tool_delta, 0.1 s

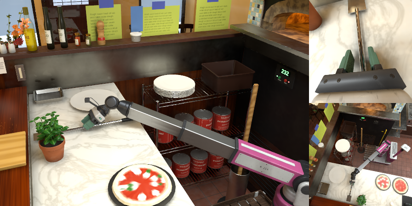R -360 859 1374, -77 56 -31, -37 0 93, 39. Camera 1989, 1 47 88, 100 -1 0

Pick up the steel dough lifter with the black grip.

R497500502
